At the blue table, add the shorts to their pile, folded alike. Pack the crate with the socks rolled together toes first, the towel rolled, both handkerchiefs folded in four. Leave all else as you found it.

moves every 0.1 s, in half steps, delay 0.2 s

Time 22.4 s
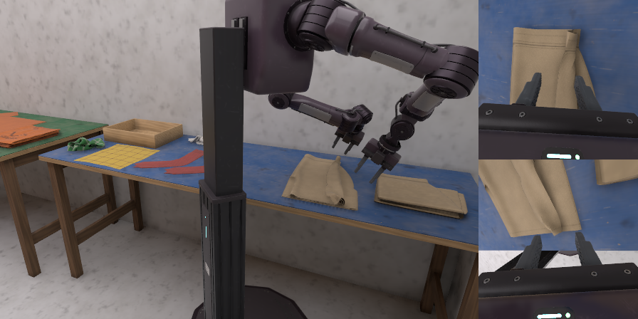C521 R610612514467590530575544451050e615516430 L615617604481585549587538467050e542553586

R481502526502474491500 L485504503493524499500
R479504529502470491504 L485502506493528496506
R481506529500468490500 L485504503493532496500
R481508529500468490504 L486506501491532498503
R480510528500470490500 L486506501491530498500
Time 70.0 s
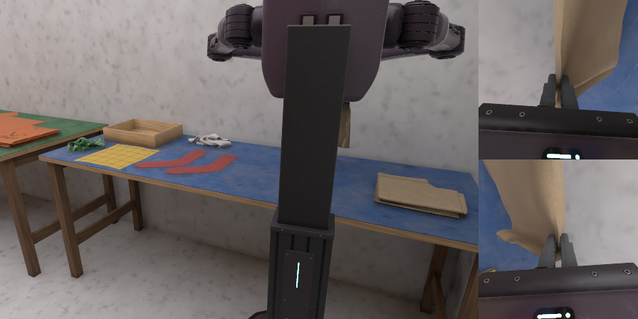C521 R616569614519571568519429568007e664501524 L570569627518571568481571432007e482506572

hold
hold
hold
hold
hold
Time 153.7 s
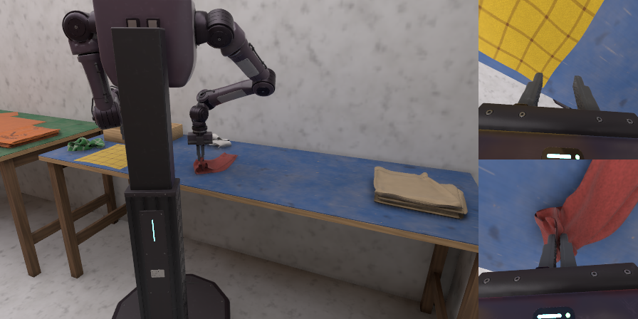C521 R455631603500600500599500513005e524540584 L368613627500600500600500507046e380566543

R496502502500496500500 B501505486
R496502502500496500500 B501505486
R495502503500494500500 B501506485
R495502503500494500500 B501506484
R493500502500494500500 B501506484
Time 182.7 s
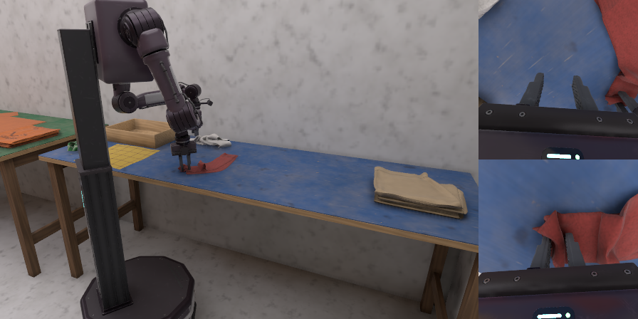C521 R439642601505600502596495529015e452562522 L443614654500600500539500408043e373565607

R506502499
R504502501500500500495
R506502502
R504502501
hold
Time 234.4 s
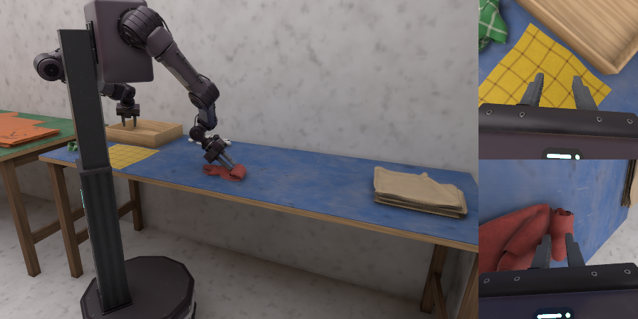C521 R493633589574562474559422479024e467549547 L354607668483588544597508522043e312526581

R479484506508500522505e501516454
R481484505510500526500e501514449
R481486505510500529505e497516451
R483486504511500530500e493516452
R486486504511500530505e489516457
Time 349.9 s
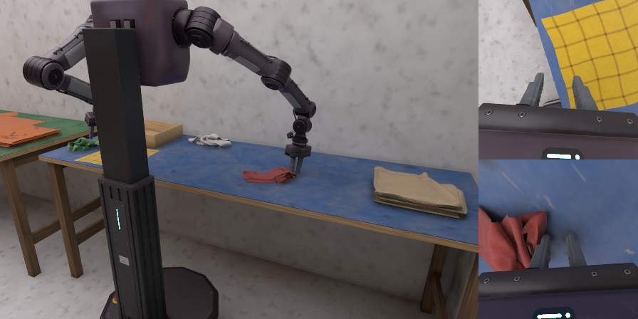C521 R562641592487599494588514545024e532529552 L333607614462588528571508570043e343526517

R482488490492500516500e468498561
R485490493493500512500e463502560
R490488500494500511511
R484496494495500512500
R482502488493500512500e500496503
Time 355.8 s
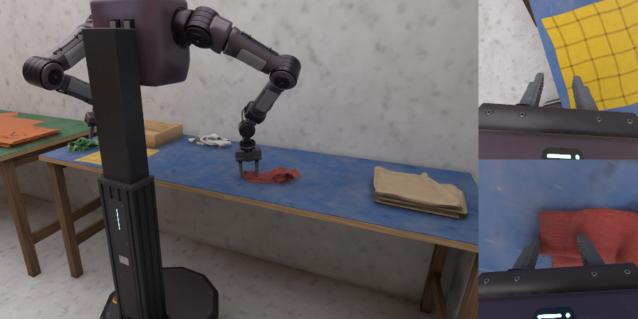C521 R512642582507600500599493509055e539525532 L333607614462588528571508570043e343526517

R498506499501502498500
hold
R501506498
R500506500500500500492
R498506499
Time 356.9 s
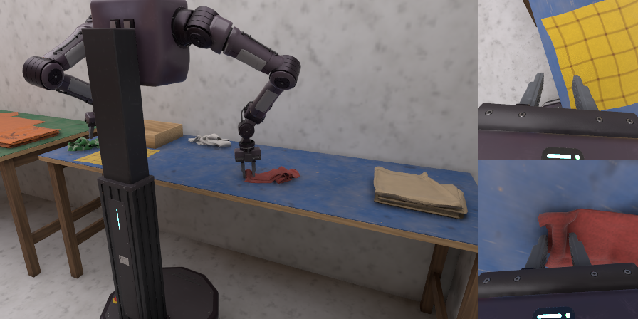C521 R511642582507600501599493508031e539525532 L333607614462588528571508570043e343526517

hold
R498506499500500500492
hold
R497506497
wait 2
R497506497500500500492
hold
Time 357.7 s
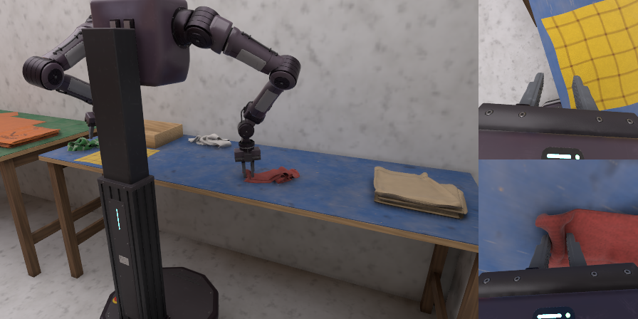C521 R511642582507600501599493508024e539526532 L333607614462588528571508570043e343526517

R497504497
hold
hold
R497504497499500502493
hold
R497506497
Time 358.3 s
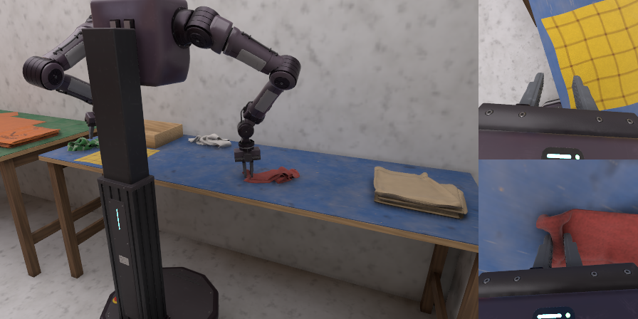C521 R511642582508600501599492508011e539526532 L333607614462588528571508570043e343526517

hold
R497504497500500500495
R497504497500500500495
R497504497
hold
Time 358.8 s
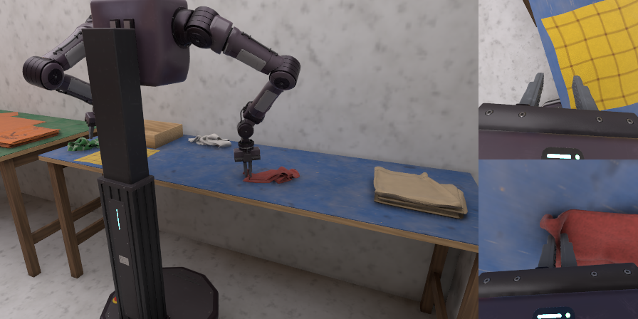C521 R510642582508600501599492508007e539526532 L333607614462588528571508570043e343526517

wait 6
R494492498500498500500
R488476498501498496500e505490504
R484460500500500490500e506488505
R480448499500500490500e506486505
R480444499502500488500
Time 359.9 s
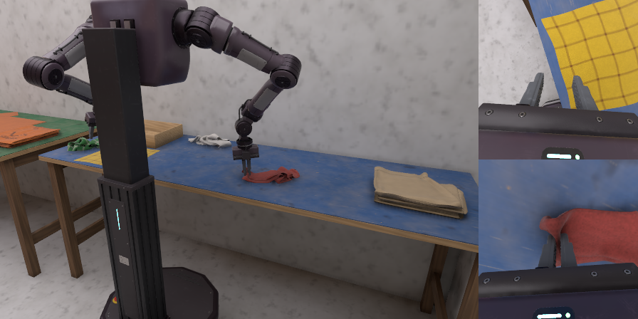C521 R508637582511599501599489509006e539524533 L333607614462588528571508570043e343526517

R480444499500500487500
R477444499500500487500
R476444501500500487500
R474446500500500487500e493504540
R474448500500500487500e493496556
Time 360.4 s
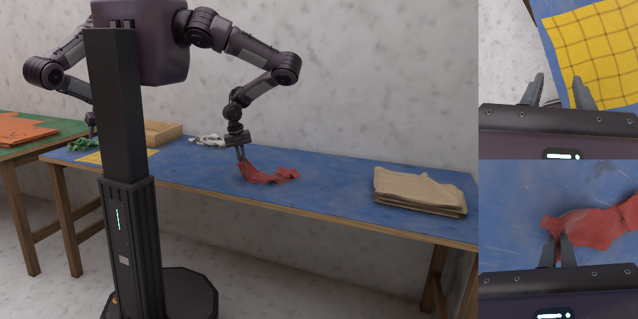C521 R502621582522597502597478509006e540523536 L333607614462588528571508570043e343526517

R475452502500500490500e492468585
R476456501500500490500e491436612
R483460499499500489500e482428613
R487468497498502490500e478436593
R491480498e479456560
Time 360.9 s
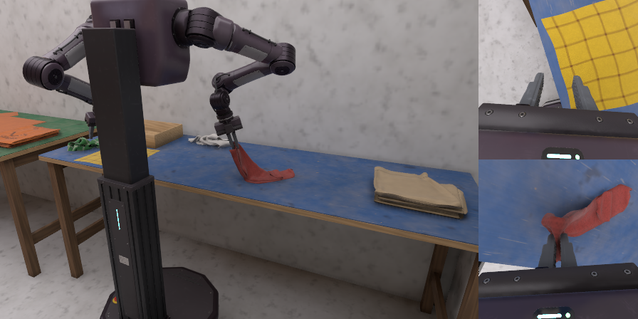C521 R496607582532595504594468509006e537512559 L333607614462588528571508570043e343526517

R497492497500500497500
hold
hold
hold
hold
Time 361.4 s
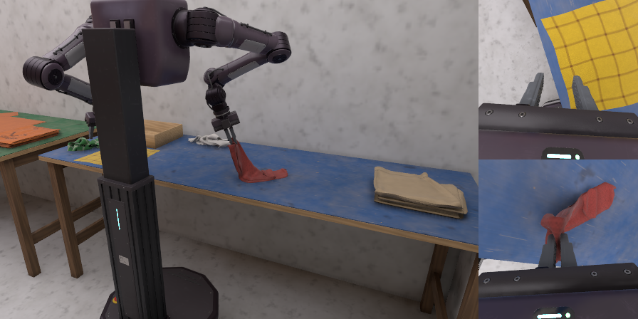C521 R495604582534594503594466508006e535506566 L333607614462588528571508570043e343526517

hold
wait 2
R491508505494502498500e486496527
R483518514488504498500e467488553
R474526525483504499500e448486569
R465530530477506499500e436490574
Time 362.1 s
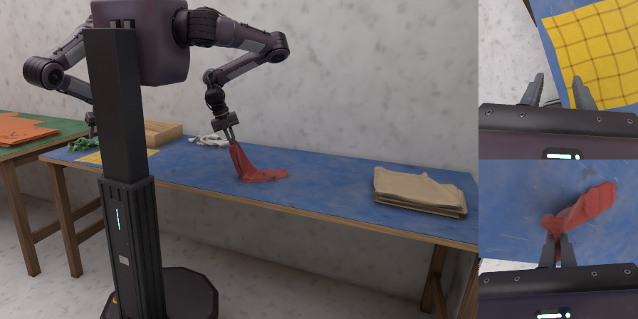C521 R493606583535594499594466508006e531505572 L333607614462588528571508570043e343526517

R462532531476506498500e426492574
R463534529476506498500e420498566
R462532531483510496500e425512550
R460532529491514492500
R460532527496516492500
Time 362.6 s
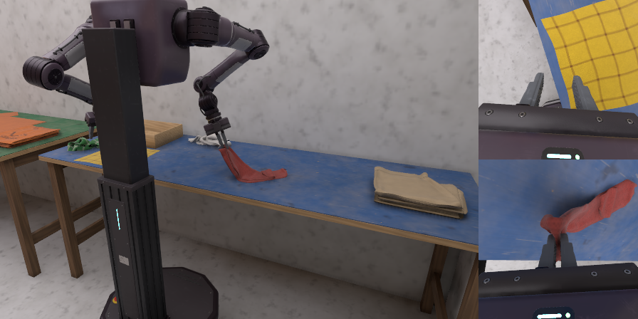C521 R483615592536591477593465509006e511505590 L333607614462588528571508570043e343526517

R461532525499516492500
R461532525499516489500
R461534525500516487500
R464534522502518491500
R465536520505520494500
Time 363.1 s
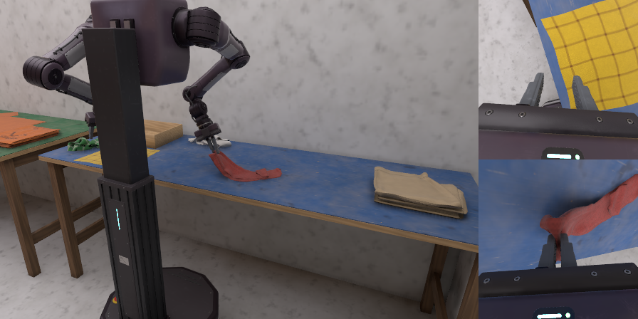C521 R472623600540586469590457495006e492516595 L333607614462588528571508570043e343526517

R466538519507522495500
R468538517509524495500
R472536516513524497500
R477534512516524500500
R482530509519522502500
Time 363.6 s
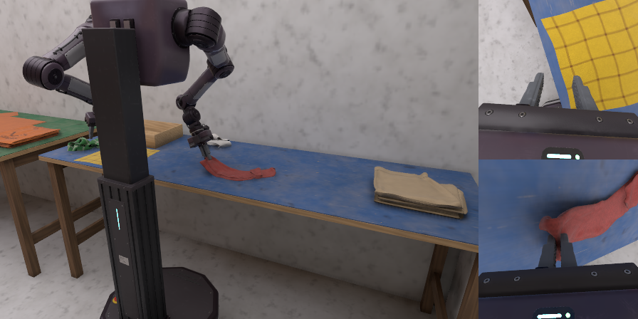C521 R463633605537587466585454474006e479525594 L333607614462588528571508570043e343526517

R485526506520520504500e529516487
R489520504520518504500e536520485
R495512503514512501500e528518484
R497506500509506502500
hold
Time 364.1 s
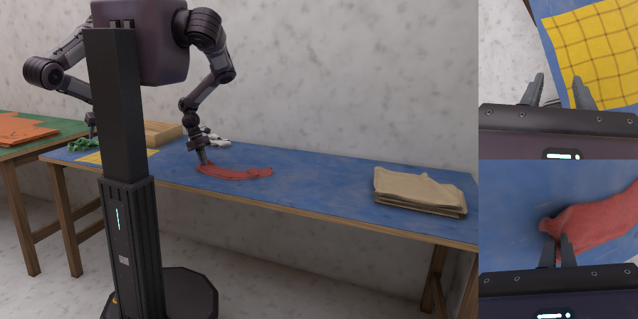C521 R460639607530592475579461452006e484530591 L333607614462588528571508570043e343526517

hold
hold
R500506500503500505500
R498508499507498511513
R497508500510496516500
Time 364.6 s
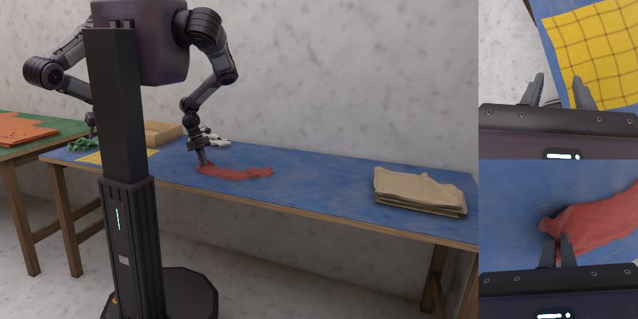C521 R459639607528593477579464451006e487530590 L333607614462588528571508570043e343526517

R493506502512494520535
R486502504512494520500e553500479
R484498507512494520534e549506475
R490486502504490517500e541496482
R498470499500484513508
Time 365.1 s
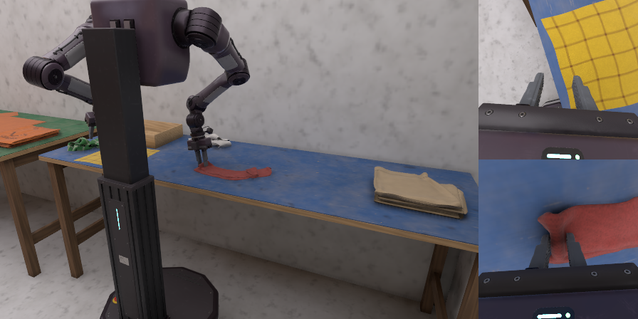C521 R457640609512599488586484453038e500530586 L333607614462588528571508570043e343526517

R503460497497482510500
R507458495496484507500
R505474497499490504500
R501492496
hold
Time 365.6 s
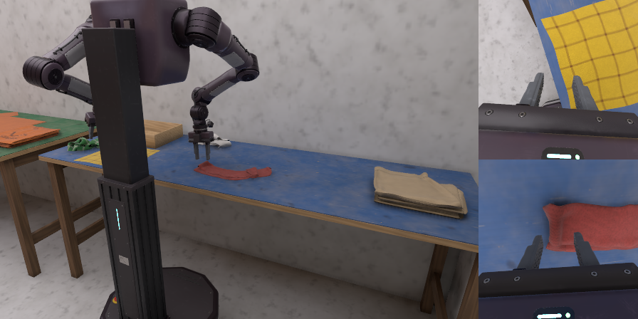C521 R457631608505599488593491465046e508525584 L333607614462588528571508570043e343526517

hold
R518494494500490503500
R537486489503480505500
R558482483505476504500e559466476
R575484479505476504500e566460467
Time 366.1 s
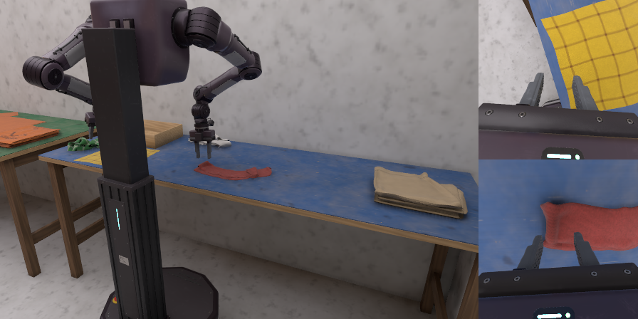C521 R461629607504599489596493472046e513522582 L333607614462588528571508570043e343526517

R588488474503476505500
R596490475503476505500
R598492475503476505500
R597494476505476504500e555462439
R592498480503478503500e545464446
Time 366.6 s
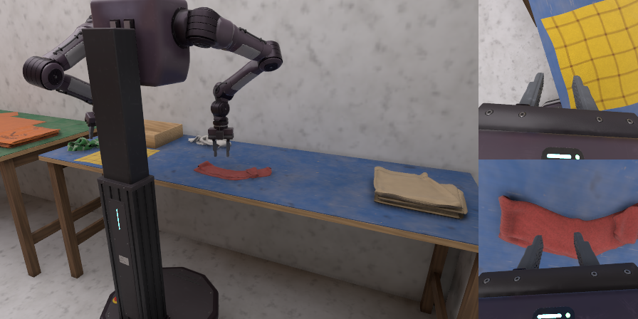C521 R485625601501600493600498495046e531512569 L333607614462588528571508570043e343526517

R585500482503482503500e534474450
R581504484503486500500e529476452
R580506485503488500500e523482457
R580510488504490501500e520490454
R583512491504490501500e517500452
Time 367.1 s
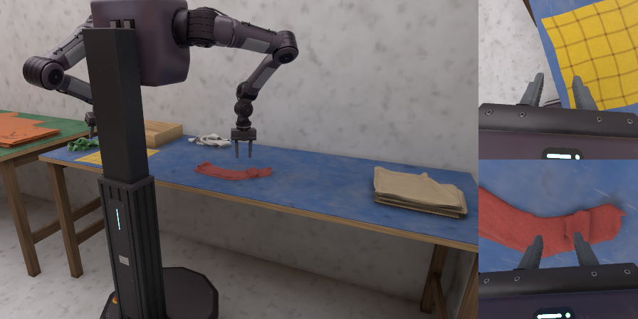C521 R509625596501600497599500512046e541505555 L333607614462588528571508570043e343526517

R583516491503490500500e513504456
R579516492503490500500e507504472
R565514494503492500500e505504478
R545512496503494500500e504506480
R522508495e501508486
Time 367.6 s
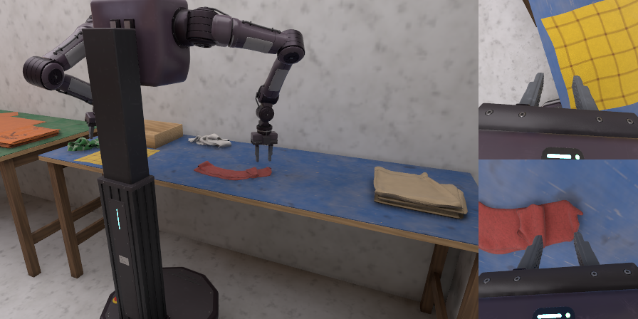C521 R531628594500600500598500521046e544506545 L333607614462588528571508570043e343526517

hold
R500500500
hold
hold
hold
hold
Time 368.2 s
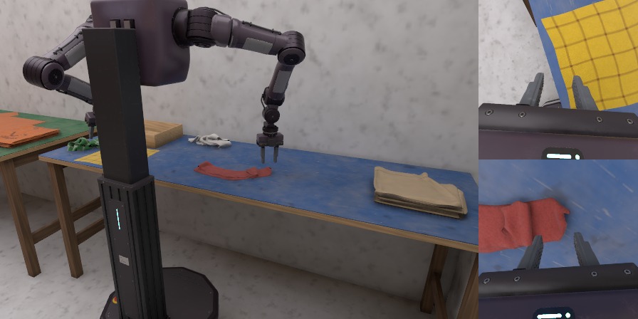C521 R534629594500600500598500522046e544507543 L333607614462588528571508570043e343526517

R496500499
hold
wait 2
R500516500499502502497
R500534503500504503496
R498546506499506504500
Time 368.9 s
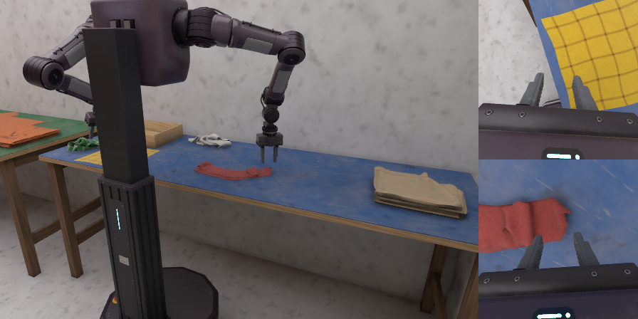C521 R534630594500600500598500521046e544507544 L333607614462588528571508570043e343526517

R499548507499508507500
R499542504501508506500
R500532500
R500520497500502500500
R497512497
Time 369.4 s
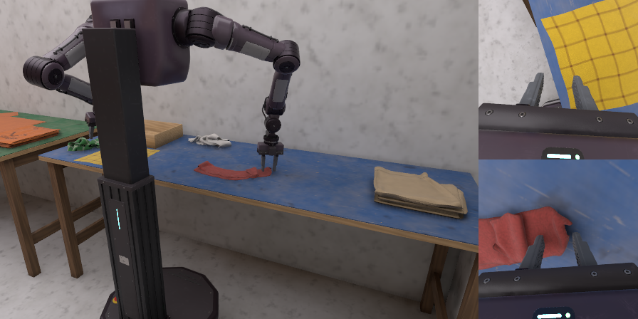C521 R534642596495600500599505516042e540515548 L333607614462588528571508570043e343526517

hold
R498502499500500500497
hold
hold
hold
hold
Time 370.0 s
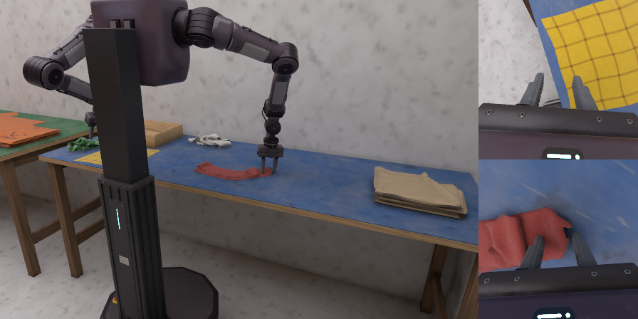C521 R534643595495600499599505515039e540516549 L333607614462588528571508570043e343526517

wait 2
R497502500500500500497
R496502499500500500508
R496502499500500500497
R494502498
R493502499
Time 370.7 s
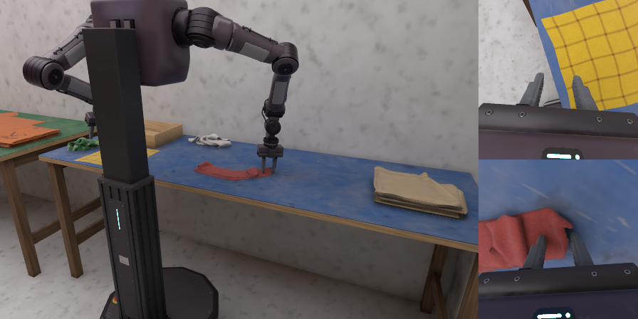C521 R533643595495600499599505515036e540516549 L333607614462588528571508570043e343526517

R494502498501500498496
R494502498501500498497
R496502499500500500500
R496502499500500500497
R494502498
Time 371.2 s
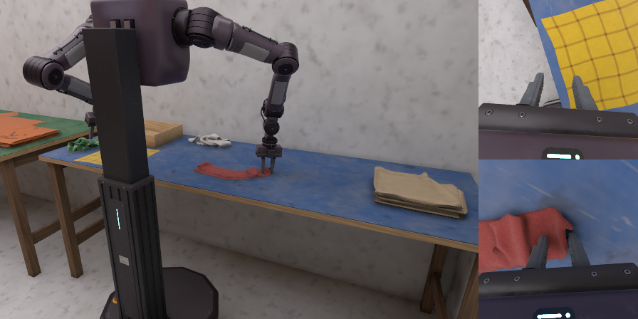C521 R532643595495600500599505515030e540516548 L333607614462588528571508570043e343526517

R494502498500500500497
R493502499
R493502499500500500497
hold
R498502499500500500497
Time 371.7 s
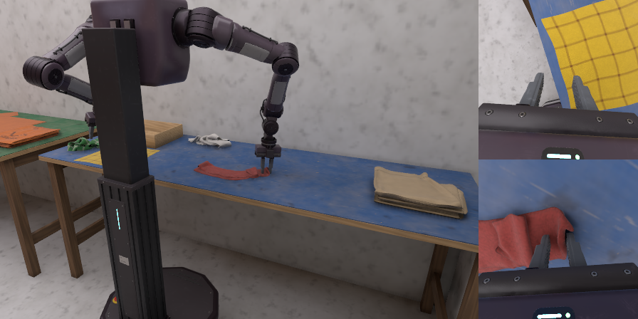C521 R530643595495600499599505515021e540516548 L333607614462588528571508570043e343526517

R498502499
R498502499500500500497
hold
R500502500500500500497
hold
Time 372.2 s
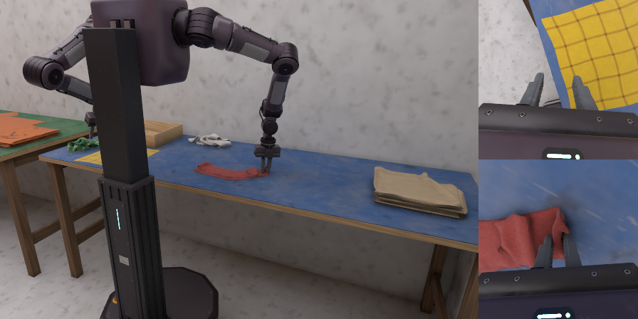C521 R530643595495600499599505515015e540516548 L333607614462588528571508570043e343526517

R500502500500500500497
hold
R498502499501500498497
hold
hold
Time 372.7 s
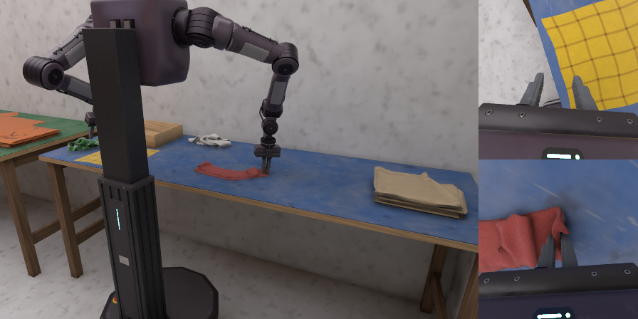C521 R530642595495600499599505515004e540516548 L333607614462588528571508570043e343526517

R498498499501500493500
R498492499501500486500
R496484499502500478496e504486501
R494480498504500473500e503486505
R490482497504500470500
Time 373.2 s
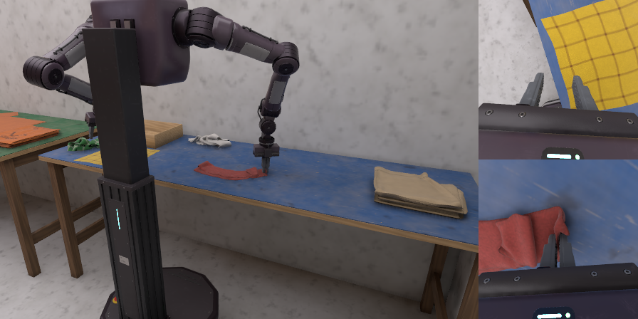C521 R530641595503600500599497515003e541514548 L333607614462588528571508570043e343526517

R490482497505500468508
R487484497505500468500
R484486497504500470500
R483492496504500470500
R481496498505500468500
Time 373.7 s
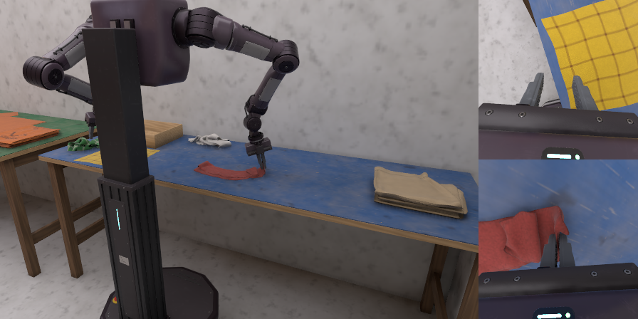C521 R527636594531595505594469514003e539515552 L333607614462588528571508570043e343526517

R480498496504500467500
R481500495504500467500
R483502496505500468500
R480502496505500468500e445558532
R480506496505500468500e434568526
